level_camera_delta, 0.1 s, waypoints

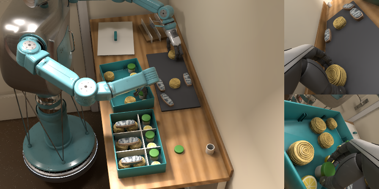R 3 1342 1336, 17 98 11, -53 0 85, 36, tips 15 21 124, 21 72 125, 4 72 125. L 168 1354 1635, 0 100 0, -53 0 85, 55, tips 15 -11 124, 21 -81 125, 4 -82 125. Base. Camera 1386, 0 71 70, 100 0 0

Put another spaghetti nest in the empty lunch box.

R500500500500500499501t500499500i500501500m500501500 L500500500500499500489t500496500i500504500m500503500 B500500500
